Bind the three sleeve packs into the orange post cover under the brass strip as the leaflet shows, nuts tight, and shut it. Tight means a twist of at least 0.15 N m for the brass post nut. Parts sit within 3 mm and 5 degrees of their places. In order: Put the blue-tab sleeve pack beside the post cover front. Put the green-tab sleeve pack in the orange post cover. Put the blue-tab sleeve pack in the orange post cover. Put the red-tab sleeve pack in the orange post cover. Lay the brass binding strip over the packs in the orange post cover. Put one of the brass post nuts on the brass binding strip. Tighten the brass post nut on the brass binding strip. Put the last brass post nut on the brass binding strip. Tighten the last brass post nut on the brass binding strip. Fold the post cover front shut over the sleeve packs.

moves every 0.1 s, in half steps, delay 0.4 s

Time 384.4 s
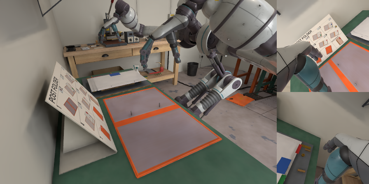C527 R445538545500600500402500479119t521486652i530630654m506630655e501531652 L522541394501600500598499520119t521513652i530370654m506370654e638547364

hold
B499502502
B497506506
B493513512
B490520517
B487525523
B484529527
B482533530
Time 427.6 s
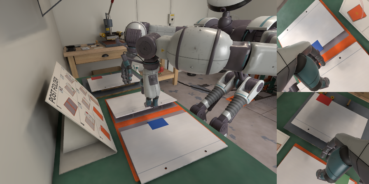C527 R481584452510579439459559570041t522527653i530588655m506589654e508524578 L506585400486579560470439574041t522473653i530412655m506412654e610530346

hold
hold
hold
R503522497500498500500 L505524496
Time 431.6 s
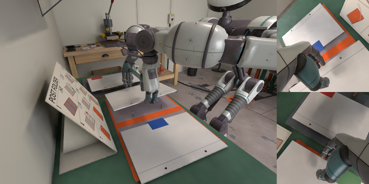C527 R483588449511575434459564565040t522527653i530588655m506588654e508528579 L506583402486581557469442575041t522472653i530410655m506411654e609529346

R508502486500500500500 L495512515
R508500486500500500500 L495514515508502504500m500505499
R506502487498502501500 L495514515508502504500i500515497
R506502487498502501500m500479493 L497514514508502505500
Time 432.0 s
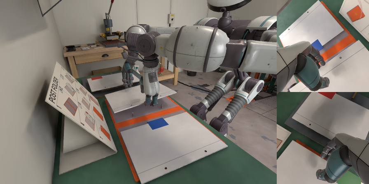C527 R483589449511577437458561567041t522527653i530588655m506588654e507527577 L506586403485579559470439574041t522472653i530410655m506411654e611532345

R508502486500500500500 L497512514508502505500m500505500
R508502486500500500500e497492486 L497512514i499515497
R508502486498500501500 L495514515508502504500
R506502487498500501500 L495514517508502504500
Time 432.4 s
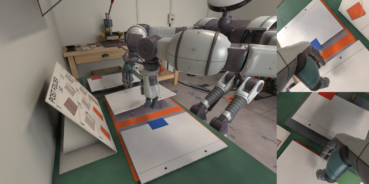C527 R483590450509579439457559569041t522527653i530588655m506589655e507527576 L505589403484577561471437572041t522472653i530410655m506412654e612534345

R506502487498500501500 L495512517508502504500i500515497m500504499e504506499
R508502486500500500500 L495512517508500505500
R508502486m502478492 L495512515
R508500486497502499500
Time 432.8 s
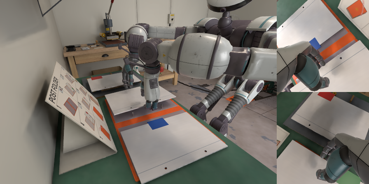C527 R483591450508580441456556570041t522527653i530588655m505589655e507525574 L505591403483575564473434570040t522472653i530411655m506412655e613536344

L495502517505502502500
hold
Rm500478492
R507498485 Lm499503498
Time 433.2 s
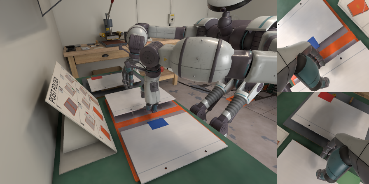C527 R483592450507582443456553572041t522527653i530588655m506589655e506525573 L505594403481574565473432569040t522472653i530412655m506412655e614537343

R512500481 L500500511505504502500
R520500478495502498500 L502500506503506503500
R523498476493504498500 L505500502503506501500m500503499
R523498476493504498500 L506498504504506500500
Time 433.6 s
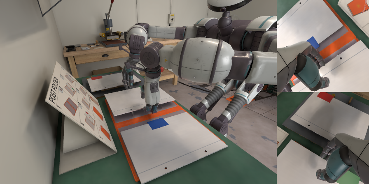C527 R483592450506582444456553572041t522527653i530588655m506589655e506525573 L505594403481573565473432568040t522472653i530412655m506412655e615537343

R518498480 L502498510m501503500
R511498483 L499500513
hold
L495500517
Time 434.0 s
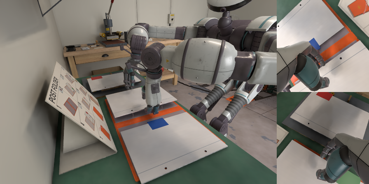C527 R485592448505582443458554573041t522527653i530588655m506588654e506525571 L507594400483573566475432569040t522472653i530412655m505412654e617537342

hold
R505504485 L495504517
R505510485 L495512517
R505516485 L495516517
R505516485 L495516517
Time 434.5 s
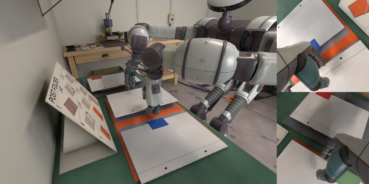C527 R486592448505582443458554573041t522527653i530588655m506588654e506525571 L507594400483573566475432569040t522472653i530412655m506412654e617537342

R508514486 L495516517
R508514486 L495516517
R508514486 L496516518m500502499
R506514487 L496516518
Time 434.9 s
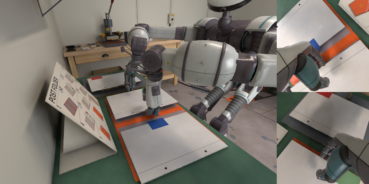C527 R486595447505582443458554573041t522527653i530588655m506588654e506527571 L507596400483573566475432569040t522472653i530412655m506412654e617539342

R506510487495500498500
Rm501479493 L496510518504502500500m500501500
hold
Lm500500501
